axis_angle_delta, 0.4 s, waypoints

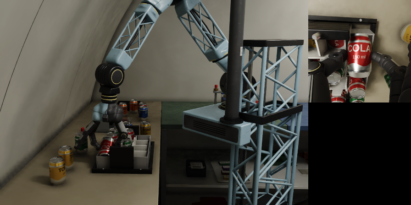R 247 575 933, 6 4 -100, 67 74 7, 47, tips 0 -37 176, 30 108 170, 0 34 178, -30 107 169. Base. Camera -754 1198 1362, 74 -64 -22, -65 -76 0

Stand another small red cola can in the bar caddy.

position: 0.3 -0.2 2.9; rotation: 0.63 0.78 0.03 1.2; gripper: 3.2; thumb: 0.0 1.0 -0.2; index: 0.0 -0.8 0.5; middle: 0.0 -1.7 -0.4; ring: 0.0 -1.2 0.6
base: 0.0 0.0 0.0
